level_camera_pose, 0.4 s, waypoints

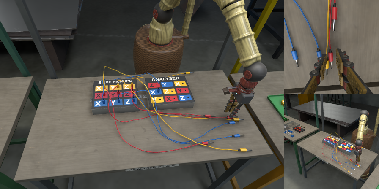R 483 755 562, 5 100 1, -6 -1 100, 23. Base. Camera 809, 2 75 66, 100 -3 0
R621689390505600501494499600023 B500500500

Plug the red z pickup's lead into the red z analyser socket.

R621696391501600500492500600020
